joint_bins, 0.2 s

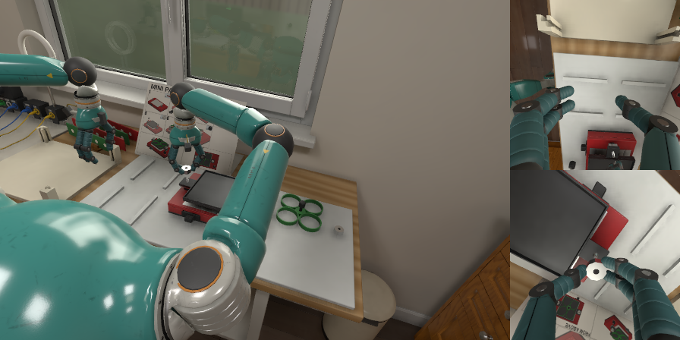R joints 126 36 -77 81 103 -93 -52, 516 27 136, 0 0 -100, -58 82 0, 19, tips 0 -18 145, 12 17 146, -12 19 147. L joints 142 90 -100 116 -66 89 53, 436 268 174, 0 0 -100, 100 0 0, 59, tips 0 39 145, 12 -38 147, -12 -37 147. Torso joints 386. Base. Camera -126 -317 636, 81 16 -56, 26 -96 11

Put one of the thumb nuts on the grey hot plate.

125 130 128 134 126 131 131 8 128 128 128 128 128 128 128 128 128 128 128 128 128 128 128 128 121 128 128 128 128 128 128 128 128 128 128 128 128 128
